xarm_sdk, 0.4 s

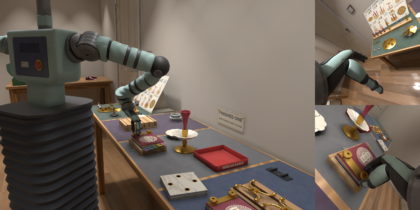R 206 -340 866, -1 0 -100, -46 -89 0, 29, tips 13 19 105, 18 60 105, 3 60 105. L 379 414 1105, 0 0 -100, -100 0 0, 81, tips 13 10 103, 18 -89 104, 3 -90 105. Base. Camera -793 -1026 1289, 85 48 -23, 49 -87 0
right.set_servo_cartesian([205.5, -339.7, 865.9, 179.9, 0.4, -27.1])
right.set_gripper_position(305)
right.move_thumb(12.8, 18.6, 104.6)
right.move_index(17.9, 60.1, 105.3)
right.move_middle(3.4, 60.0, 105.5)
left.set_servo_cartesian([378.6, 413.6, 1105.2, 179.7, -0.1, -90.0])
left.set_gripper_position(850)
left.move_thumb(12.7, 10.4, 103.3)
left.move_index(17.8, -89.1, 104.3)
left.move_middle(3.4, -89.5, 105.2)
base.move(0.0, 0.0, 0.0)

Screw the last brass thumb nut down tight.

right.set_servo_cartesian([205.2, -338.7, 866.0, 179.8, -0.1, -17.3])
right.set_gripper_position(298)
right.move_thumb(12.7, 18.7, 104.7)
right.move_index(17.9, 60.2, 105.3)
right.move_middle(3.4, 59.9, 105.5)
left.set_servo_cartesian([378.4, 413.5, 1105.1, 179.8, -0.2, -90.0])
base.move(-0.1, -0.1, 0.0)
